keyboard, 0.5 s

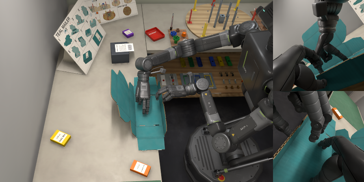R 73 1147 916, -2 100 -2, 2 -2 -100, 96, tips 14 -9 124, 24 104 125, 5 105 125, -10 40 66, -21 39 60. L 151 1093 913, -67 74 -12, 72 68 14, 34, tips 13 -18 125, 23 -67 125, 6 -67 125, -10 -40 66, -21 -39 59. Base. Camera 1922, 2 75 66, 100 -2 0

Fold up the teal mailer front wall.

R> thumb 2 0 0 middle 1 0 0 L> a27 f17 s1 k2 j9 x18 thumb 1 -8 -2 index 0 2 -1 middle 0 2 -1 ring 0 -1 -3 little 1 -1 -2
